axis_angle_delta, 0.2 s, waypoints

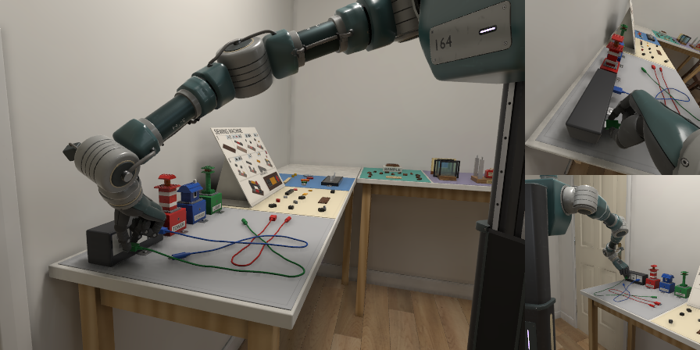R 607 -261 44, 26 -25 -93, -66 -75 1, 1, tips 6 37 122, 16 61 126, 7 45 63, -10 43 56, -22 42 51. Base. Camera 524 429 281, -27 -95 -15, -96 27 1

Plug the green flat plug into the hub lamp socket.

position: 0.3 -0.1 0.0; rotation: -0.90 -0.37 0.25 0.6; gripper: 0.0; thumb: 1.8 3.4 -1.7; index: 0.8 -3.8 -2.1; middle: 0.0 0.0 0.0; ring: 0.0 0.0 0.0; little: 0.0 0.0 0.0
base: 0.0 0.0 0.0
